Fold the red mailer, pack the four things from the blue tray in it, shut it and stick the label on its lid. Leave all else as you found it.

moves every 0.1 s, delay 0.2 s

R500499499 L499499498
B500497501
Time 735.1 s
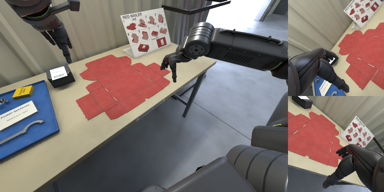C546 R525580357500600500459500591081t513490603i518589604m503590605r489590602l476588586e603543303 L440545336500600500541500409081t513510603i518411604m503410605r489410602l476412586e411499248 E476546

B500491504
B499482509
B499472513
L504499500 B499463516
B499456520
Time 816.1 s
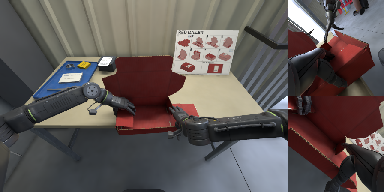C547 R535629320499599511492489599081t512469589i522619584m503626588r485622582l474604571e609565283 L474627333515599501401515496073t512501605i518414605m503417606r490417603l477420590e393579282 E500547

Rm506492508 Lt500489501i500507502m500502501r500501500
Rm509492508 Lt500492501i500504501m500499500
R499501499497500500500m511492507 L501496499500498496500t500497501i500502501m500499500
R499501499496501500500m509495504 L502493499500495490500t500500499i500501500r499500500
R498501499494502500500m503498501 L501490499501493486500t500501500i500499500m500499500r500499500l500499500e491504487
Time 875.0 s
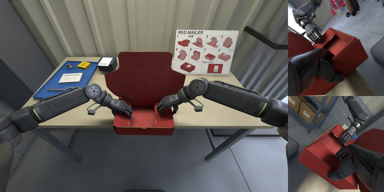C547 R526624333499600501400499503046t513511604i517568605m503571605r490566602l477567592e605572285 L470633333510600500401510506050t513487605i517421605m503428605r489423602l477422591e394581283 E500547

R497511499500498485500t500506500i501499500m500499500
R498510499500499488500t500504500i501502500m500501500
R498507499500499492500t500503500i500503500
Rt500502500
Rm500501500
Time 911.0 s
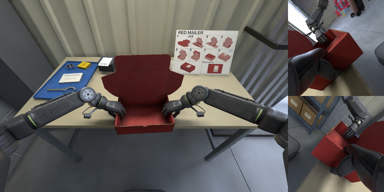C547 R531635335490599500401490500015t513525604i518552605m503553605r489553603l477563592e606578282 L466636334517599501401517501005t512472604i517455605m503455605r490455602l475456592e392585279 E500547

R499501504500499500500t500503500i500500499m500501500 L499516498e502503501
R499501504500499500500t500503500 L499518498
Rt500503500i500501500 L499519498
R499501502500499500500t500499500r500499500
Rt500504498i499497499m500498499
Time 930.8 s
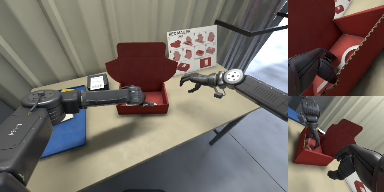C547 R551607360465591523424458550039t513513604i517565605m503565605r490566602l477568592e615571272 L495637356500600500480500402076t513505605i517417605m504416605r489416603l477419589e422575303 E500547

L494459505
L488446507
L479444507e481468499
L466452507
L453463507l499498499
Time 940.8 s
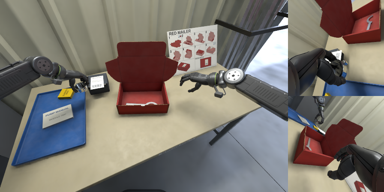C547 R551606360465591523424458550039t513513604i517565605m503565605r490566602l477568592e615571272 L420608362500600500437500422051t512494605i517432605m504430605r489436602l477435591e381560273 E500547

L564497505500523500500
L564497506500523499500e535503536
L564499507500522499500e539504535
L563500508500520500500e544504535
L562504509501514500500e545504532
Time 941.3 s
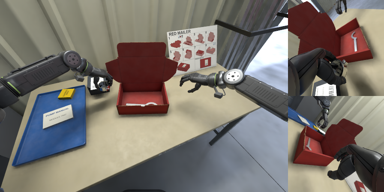C547 R551607360465591523424458550039t513513604i517565605m503565605r490566602l477568592e615571272 L449608364500600500413500451051t513494605i518431605m504430605r489435602l477435591e393561287 E500547

L560509509501508500500
L552523508
L542537507
L527548505
L515552503
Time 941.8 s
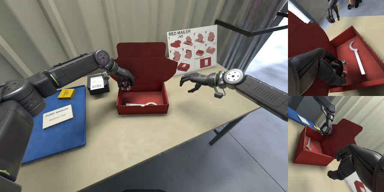C547 R551607360465591523424458550039t513513604i517565605m503565605r490566602l477568592e615571272 L476614369500600500406500466051t513494605i518431605m504430605r489435602l477435591e411564300 E500547

L506548500
L501539499e513518500
L499523499
L498509499
hold
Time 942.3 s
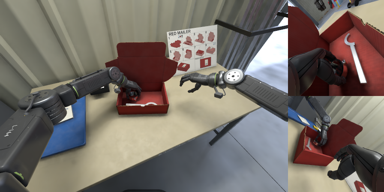C547 R551607360465591523424458550039t513513604i517565605m503565605r490566602l477568592e615571272 L482635370500600500406500466051t513494605i518431605m504430605r489435602l477435591e422575302 E500547

hold
L499499498
Lt500482499i500510499m500506499
Lt500494500i500503500m500502500r500501500
L499499499t500501500i500499500m500499500r500499500l500499500
Lt500501500r500498500l500498500
Lt500501500i500498500m500498500r500497500l500497500
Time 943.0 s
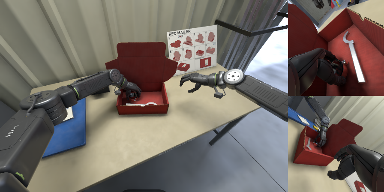C547 R551607360465591523424458550039t513513604i517565605m503565605r490566602l477568592e615571272 L482636370500600500406500466052t513495605i518431605m504430606r489435602l477435591e422576302 E500547

Lt500502500i500498500m500497500r500497500l500497500
Lt500505500i500493500m500493500r500493500l500493500
Lt500510500i500488500m500489500r500485500l500485497
Lt500513498i500484499m500485500r500482500l500483494
Lt500512496i500486497m500486498r500484498
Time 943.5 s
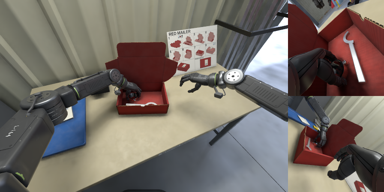C547 R551607360465591523424458550039t513513604i517565605m503565605r490566602l477568592e615571272 L482636371500600500406500466060t513499605i518427605m504426606r489431602l477430592e422576302 E500547

Lt500506498r500489498
Lt499503499l500496498
Li500498500
Lr500499500
L500496498l499497498
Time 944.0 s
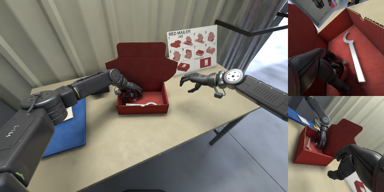C547 R551607360465591523424458550039t513513604i517565605m503565605r490566602l477568592e615571272 L482636371500600500406500466081t513513602i518409603m503408604r489409601l477415587e422576302 E500547

L499480496
L497461494l499498498
L493447492
L487444489500499500500
L475450486499495500500e468474490
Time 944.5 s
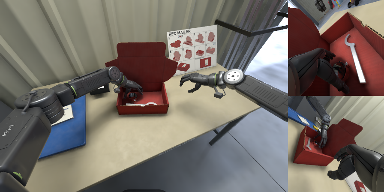C547 R551607360465591523424458550039t513513604i517565605m503565605r490566602l477568592e615571272 L482630370500600500406500466081t512513602i518408603m504408604r489408601l477412586e420573302 E500547

L462461484499490499500e460477483
L450475485499484499500e456484476
L443487487499480500500e456490470
L440494491499477500500e461493470
L439497495500476500500e466492471
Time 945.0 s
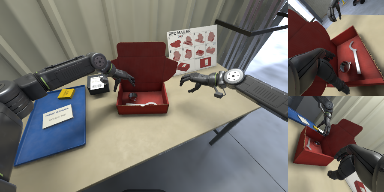C547 R551606360465591523424458550039t513513604i517565605m503565605r490566602l477568592e615571272 L469610364500600501410500456081t512513602i518408603m504408604r489408601l477412586e403562296 E500547

L439499499500476500500
L439500502500477500500
L439501505499477500500
L439502508500476500500
L440502511500476500500
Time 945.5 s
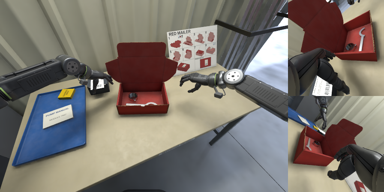C547 R551607360465591523424458550039t513513604i517565605m503565605r490566602l477568592e615571272 L442609363500600501433500426081t512513602i518408603m504408604r489408601l477412586e387559282 E500547

L441502512500476500500e493497491
L441502513500476501500
L441503514500476501500
L441504515500476501500
L442506515500476501500
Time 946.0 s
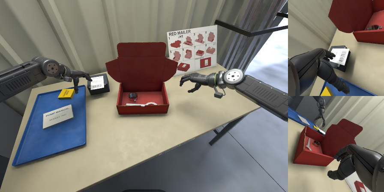C547 R551607360465591523424458550039t513513604i517565605m503565605r490566602l477568592e615571272 L414610368501600500465500406081t512513602i518408603m504408604r489408601l477412586e382558275 E500547

L443509515501476501500
L445513515501477501500
L452521513501482501500
L462526510500489501500
L478520505e511508513
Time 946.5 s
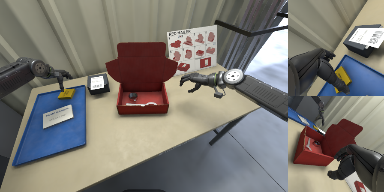C547 R551606360465591523424458550039t513513604i517565605m503565605r490566602l477568592e615571272 L387614375501600500502500400081t512513602i518408603m504408604r489408601l477412586e384560277 E500547

L491510502501498501500
hold
hold
hold
hold
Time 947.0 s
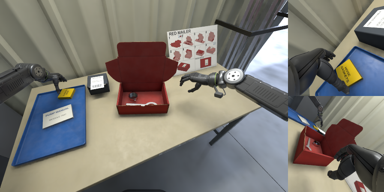C547 R551606360465591523424458550039t513513604i517565605m503565605r490566602l477568592e615571272 L377621377500600500513500401081t512513602i518408603m504408604r489408601l477412586e387563281 E500547

hold
hold
L500499499
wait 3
L508512498500504500500t500497501i500503501r500503501l499500500
L515524496500507500500t500491502i500506502m500501500
L514532496500506500500t500497501i500503501m500502501r500501501
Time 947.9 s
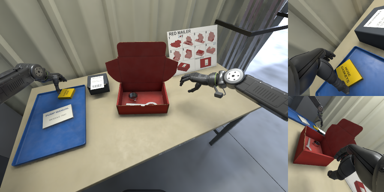C547 R551606360465591523424458550039t513513604i517565605m503565605r490566602l477568592e615571272 L377621378500600500513500401081t512513602i518408603m504408604r489408601l477412586e387563281 E500547

L507531497500503500500t500496501m500501500r500501501l500499499
L502525498t500489503i500505502m500504501
L501519499t500502499i499500500m500499500
L501511498t500504499i500499500m500501501
Lt500507498i500497499
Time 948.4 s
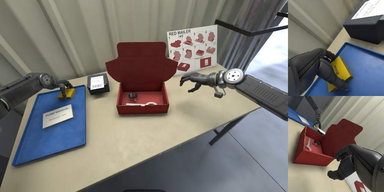C547 R551606360465591523424458550039t513513604i517565605m503565605r490566602l477568592e615571272 L381633377500600500506500400081t512505605i518413605m504411604r489410602l477415587e389569282 E500547

L500506499
Lm499499501r501504501
Lm499498500r501505501
Lt500498501i500503501m499502500r501504501l500503502
Lt500496501i500505501m500503499r500503501l500505503
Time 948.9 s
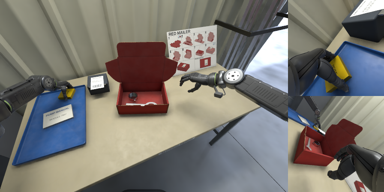C547 R551606360465591523424458550039t513513604i517565605m503565605r490566602l477568592e615571273 L381635378499600502506502400081t512510603i518412605m504413606r489409601l477415587e389570283 E500547

Lt500495501m500503499r500505501
Lt500496501m500504500r500508501l500504502
Lt500501500i500496499m500505500r500509501l500505502
Lm500505500r500504502l500505501
Lm500505500l500505501
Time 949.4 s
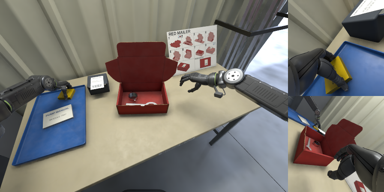C547 R551606360465591523424458550039t513513604i517565605m503565605r490566602l477568592e615571273 L381635378499600502506502400078t512508604i517417606m503417605r489410600l477422591e389570283 E500547

Lt500497501i500499500m500501500r501506502l500498499
Lt500487503i500505501m500502500r501506502l500494498
Lt501478503i500510502m500504500r501507502
Lt501477503i500511502m500507500r500509503
Lt500479502i500510502m500512500r500510503
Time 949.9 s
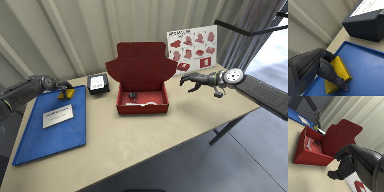C547 R551606360465591523424458550039t513513604i517565605m503565605r490566602l477568592e615571273 L381635378499600502506502400075t512505605i518417606m503419605r489410600l477422590e389570283 E500547

Li500511502l500501501
Lt499482502
Lm501512499r501509502
hold
L500504497
L500498497
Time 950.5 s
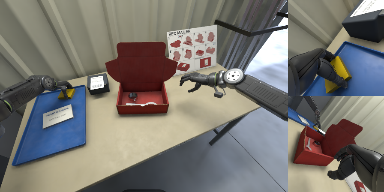C547 R551606360465591523424458550039t513513604i517565605m503565605r490566602l477568592e615571273 L381635378499600502506502400072t513503605i518418606m503420605r489411601l477422591e389570283 E500547

L500491497
L502482495
L504473493
L506467490e488481490
L507466489
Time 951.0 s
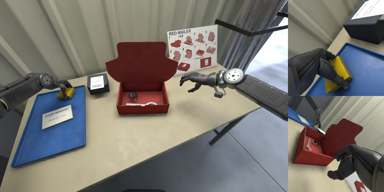C547 R551606360465591523424458550039t513513604i517565605m503565605r490566602l477568592e615571272 L381631376500600501506501400072t513504605i518419607m504420605r490418602l477422591e389568281 E500547

L506476492
hold
L501497498
hold
hold
